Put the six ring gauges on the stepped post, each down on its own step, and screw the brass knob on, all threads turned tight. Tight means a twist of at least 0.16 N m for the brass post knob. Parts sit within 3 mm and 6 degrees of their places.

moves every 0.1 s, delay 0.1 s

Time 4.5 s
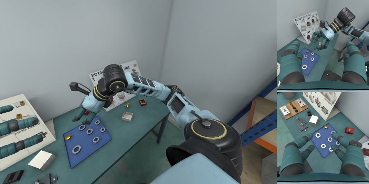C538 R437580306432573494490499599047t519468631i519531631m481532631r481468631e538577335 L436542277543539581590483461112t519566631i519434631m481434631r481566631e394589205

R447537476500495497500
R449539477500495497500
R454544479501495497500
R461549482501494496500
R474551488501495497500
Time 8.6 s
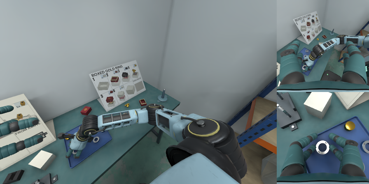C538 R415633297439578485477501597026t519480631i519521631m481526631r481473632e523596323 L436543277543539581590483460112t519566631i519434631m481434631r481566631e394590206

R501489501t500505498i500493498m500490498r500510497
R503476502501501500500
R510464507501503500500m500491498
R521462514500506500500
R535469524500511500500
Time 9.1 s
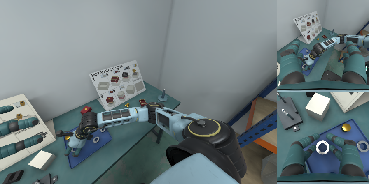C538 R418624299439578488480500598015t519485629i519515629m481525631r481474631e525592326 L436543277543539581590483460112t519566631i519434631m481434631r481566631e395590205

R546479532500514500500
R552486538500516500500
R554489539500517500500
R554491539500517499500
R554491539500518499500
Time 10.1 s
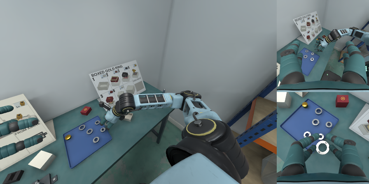C538 R461613332440578517527500596014t519485629i519515629m481525631r481474631e570575329 L436542277543539581590483460112t519566631i519434631m481434631r481566631e394590205

R553490539500518500500
R553490539500518500500
R553490539500517499500
R553489540500517499500
R553490539500517499500
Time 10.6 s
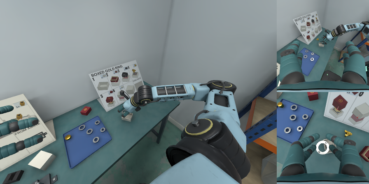C538 R484609349446578531551501586014t519485629i519515629m481525631r481474631e588554320 L436543277543539581590483460112t519566631i519434631m481434631r481566631e394590205

R553490539500518499500
R553490539500518500500
R553489539501517500500
R553489539501517500500
R553489539501517499500
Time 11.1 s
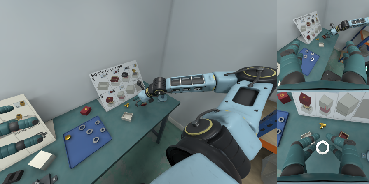C538 R506605366456578544571501571014t519485629i519515629m481525631r481474631e595537308 L436543277543539581590483460112t519566631i519434631m481434631r481566631e394590205

R553490539500518499500
R553490539500518499500
R552490539500518499500
R552489539500518500500e503497493
R552489539501517500500
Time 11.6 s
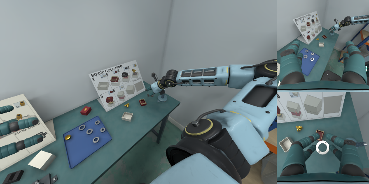C538 R529601383469579553587501550014t519485629i519515629m481525631r481474631e596532302 L436543277543539581590483460112t519566631i519434631m481434631r481566631e394590205

R553489539501518500500
R552491538501517499500
R546496534500516499500
R537501527500513499500
R523503516
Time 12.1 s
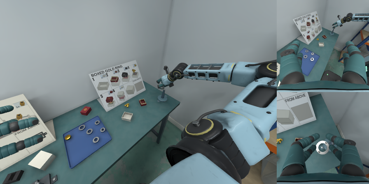C538 R550599399482579559596501529014t519485629i519515629m481525631r481474631e596533303 L436543277543539581590483461112t519566631i519434631m481434631r481566631e394590205

R511503507
hold
hold
hold
hold
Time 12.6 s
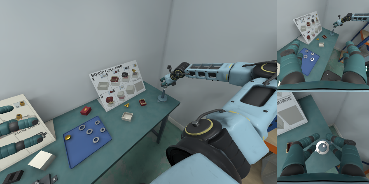C538 R553600401484579560597500525014t519485629i519515629m481525631r481474631e596534303 L436543277543539581590483461112t519566631i519434631m481434631r481566631e394590205

hold
hold
R499499498
R499499497
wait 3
R501508501
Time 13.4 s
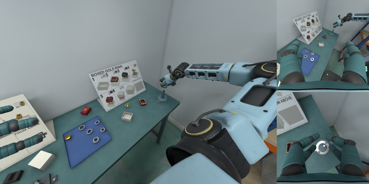C538 R553600401484578560597500526014t519485629i519515629m481525631r481474631e596533303 L436543277543539581590483461112t519566631i519434631m481434631r481566631e394590205

R502518503
R502532503
R501541502
R501547499
R500549498
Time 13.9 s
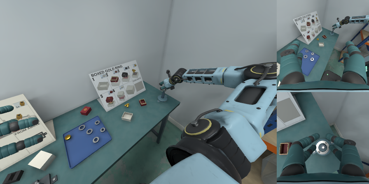C538 R554613402484579560597500526014t519485629i519515629m481525631r481474631e595538308 L436543277543539581590483461112t519566631i519434631m481434631r481566631e394590205

R500543498
R500537498
R500527498
R500519498
R500512498t500496501i500504501m500495499r500506499
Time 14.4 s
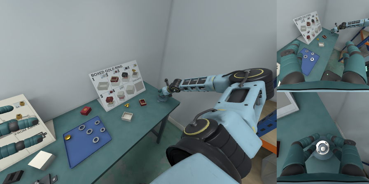C538 R554629402484579560597500526014t519485629i519515629m481525631r481474631e593544312 L436543277543539581590483461112t519566631i519434631m481434631r481566631e394590205

R500506499t500490502i500511502m500501500r500499500
Rt500485501i500515502m500505499r500495500
Ri500513502m500506500r500495500
Rt500493500i500508501m500506500
Ri500504500
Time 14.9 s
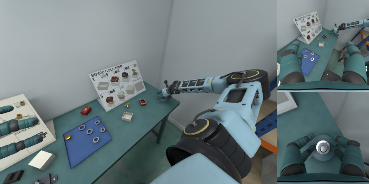C538 R554630402484579560597500526044t519469631i519530631m481531631r481469631e593545313 L436543277543539581590483461112t519566631i519434631m481434631r481566631e394590205

Rm500502500
hold
R499491498m500499500
R500478498
R500461498
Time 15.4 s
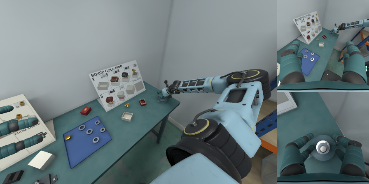C538 R554626402484578560597500525046t519469631i519531631m481531631r481469631e593544312 L436543277543539581590483461112t519566631i519434631m481434631r481566631e394590205

R501446499
R496438497e507481483
R490438494500499500500e506483483
R477452487500497500500
R461474479500495500500
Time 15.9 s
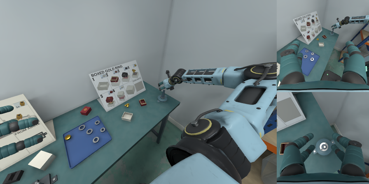C538 R551605401484578560596500526046t519469631i519531631m481531631r481469631e595535305 L436542277543539581590483460112t519566631i519434631m481434631r481566631e394590205

R448493473500493500500
R441504469500492500500
R439507468500492501500
R439507467500492501500
R439506468500492501500
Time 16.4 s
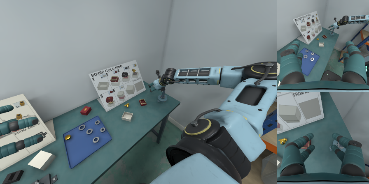C538 R527605389478578558593500536046t519469631i519531631m481531631r481469631e594538309 L436542277543539581590483461112t519566631i519434631m481434631r481566631e394590205

R439507468500492501500
R439507468500492501500
R439507468501492501500
R439507468501492501500
R439507468501492500500
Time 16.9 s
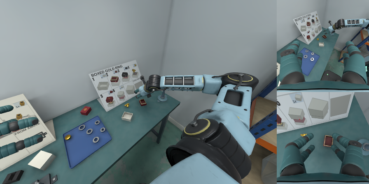C538 R498609375470578555588500548046t519469631i519531631m481531631r481469631e588554320 L436542277543539581590483461112t519566631i519434631m481434631r481566631e394589205

R439507468500492500500e463555524
R439506468500492501500e456551521
R438506468500492501500e452546518
R439506468501492501500
R439507468501492501500
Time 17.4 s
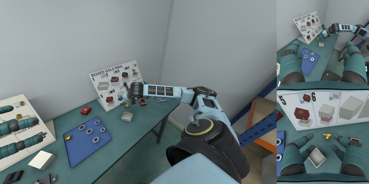C538 R474612363465578551582500557046t519469631i519531631m481531631r481469631e570576329 L436543277543539581590483461112t519566631i519434631m481434631r481566631e394590205

R439507468501491500500
R439507468500491500500
R439507468500492500500
R440507468500492501500
R440507468500492501500
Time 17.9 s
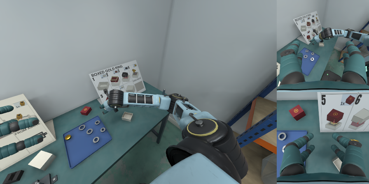C538 R445615349459578547574500567046t519469631i519531631m481531631r481469631e545588331 L436543277543539581590483461112t519566631i519434631m481434631r481566631e394590205

R440507468501492501500
R440507468501492501500
R440507468500492501500
R441507469500492501500
R446507472500492501500e454493487
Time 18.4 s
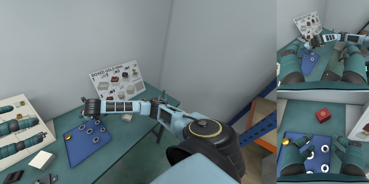C538 R419619336454578542566499575046t519469631i519531631m481531631r481469631e521590326 L436543277543539581590483461112t519566631i519434631m481434631r481566631e394590205

R456506476500493501500e463490489
R469504483500495501500
R483502491
R493501497
hold
